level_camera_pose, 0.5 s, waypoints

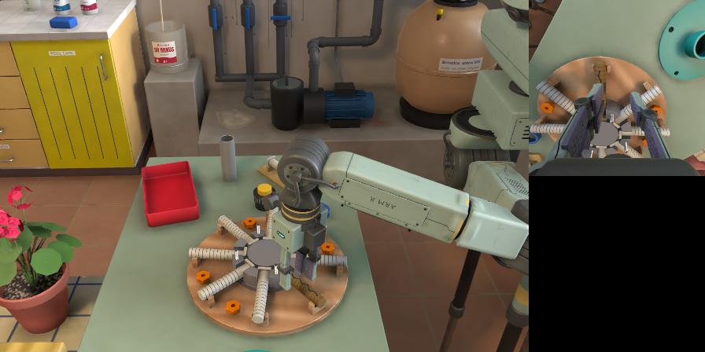R 41 663 658, -4 100 3, -75 -1 -66, 38. Base. Camera 775, -1 56 83, 100 2 0
R510666415496600503425499434038 B500500500

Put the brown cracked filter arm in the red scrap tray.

R514666422496600505422500437038
